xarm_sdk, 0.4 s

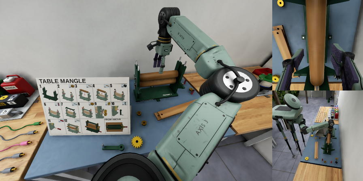R 724 -246 220, 1 1 -100, 100 -1 1, 63. Base. Camera 237 -15 515, 72 -13 -68, -18 -98 0
arm.set_servo_cartesian([724.2, -246.0, 220.3, 179.7, -0.5, 89.4])
arm.set_gripper_position(449)
base.move(0.0, 0.0, 0.0)

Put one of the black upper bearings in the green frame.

arm.set_servo_cartesian([742.5, -192.2, 287.2, 179.5, -3.4, 78.7])
arm.set_gripper_position(311)
base.move(0.0, -0.2, 0.0)
